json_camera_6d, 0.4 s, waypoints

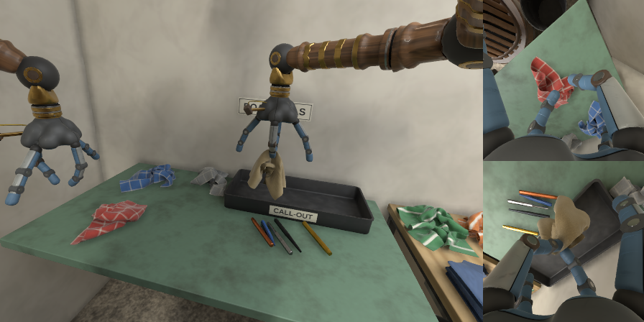R 104 -28 787, -5 93 37, 25 -34 90, 0, tips 0 -14 175, 115 0 177, 0 4 171, -115 0 177. L -507 53 683, -5 93 36, -100 -8 6, 29, tips 0 25 179, 146 0 157, 0 -24 179, -146 0 157. Base. Camera 485, 6 -93 -36
{"right": {"position": [0.104, -0.028, 0.787], "rotation": [-0.965, -0.142, 0.218, 0.255, -0.343, 0.904], "gripper": 0.000, "thumb": [0.000, -0.014, 0.175], "index": [0.115, 0.000, 0.177], "middle": [0.000, 0.004, 0.171], "ring": [-0.115, 0.000, 0.177]}, "left": {"position": [-0.507, 0.053, 0.683], "rotation": [-0.081, 0.358, -0.930, -0.995, -0.079, 0.056], "gripper": 0.029, "thumb": [0.000, 0.025, 0.179], "index": [0.146, 0.000, 0.157], "middle": [0.000, -0.024, 0.179], "ring": [-0.146, 0.000, 0.157]}, "base": [0.000, 0.000, 0.000]}

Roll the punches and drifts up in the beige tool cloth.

{"right": {"position": [0.048, -0.026, 0.776], "rotation": [-0.966, -0.145, 0.216, 0.254, -0.341, 0.905], "gripper": 0.000, "thumb": [0.000, 0.004, 0.162], "index": [0.116, 0.000, 0.177], "middle": [0.000, -0.018, 0.153], "ring": [-0.115, 0.000, 0.177]}, "left": {"position": [-0.506, 0.053, 0.683], "rotation": [-0.081, 0.358, -0.930, -0.995, -0.079, 0.056], "gripper": 0.029, "thumb": [0.000, 0.024, 0.179], "index": [0.146, 0.000, 0.157], "middle": [0.000, -0.025, 0.179], "ring": [-0.147, 0.000, 0.157]}, "base": [0.000, 0.000, 0.000]}
